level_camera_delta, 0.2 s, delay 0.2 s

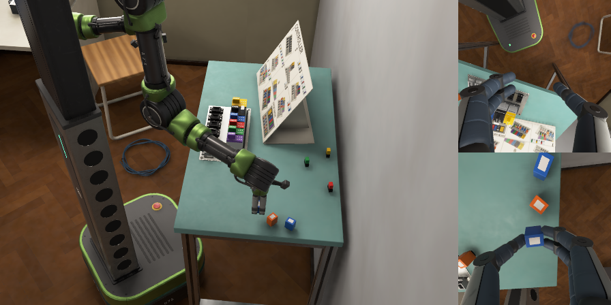R 101 1223 925, 0 100 0, -10 0 -100, 21, tips 0 -20 144, 12 19 146, -12 19 146. L -250 1103 1468, 6 100 -4, -16 5 99, 61, tips 0 39 146, 12 -39 147, -12 -39 147. Base. Camera 1303, 0 73 68, 100 -1 0

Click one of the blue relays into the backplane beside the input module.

R513437617498459498485t500527488i500477490m500477490 L500500500500500500501t500500500i500500500m500500500 B500500500
